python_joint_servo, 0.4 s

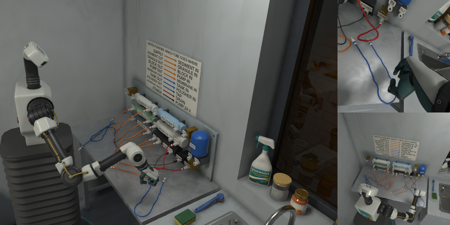R joints 18 38 97 34 -87 14, 481 -435 936, -18 6 -98, 97 -15 -18, 4, tips 18 32 105, 18 59 107, 6 43 73, -10 40 65, -21 39 59. Torso joints 397. Base. Camera 71 -1619 1970, 35 83 -44, 93 -37 5
arm.servo_j([0.310, 0.661, 1.696, 0.602, -1.511, 0.236])
arm.gripper.move(0.004)
arm.move_thumb(0.018, 0.032, 0.105)
arm.move_index(0.018, 0.059, 0.107)
arm.move_middle(0.006, 0.043, 0.073)
arm.move_ring(-0.010, 0.040, 0.065)
arm.move_little(-0.021, 0.039, 0.059)
torso.move(0.397)
base.move(0.000, 0.000, 0.000)

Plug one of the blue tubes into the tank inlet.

arm.servo_j([0.271, 0.597, 1.698, 0.489, -1.430, 0.434])
arm.gripper.move(0.005)
arm.move_thumb(0.018, 0.033, 0.106)
arm.move_index(0.018, 0.062, 0.107)
arm.move_middle(0.006, 0.043, 0.075)
arm.move_ring(-0.010, 0.041, 0.065)
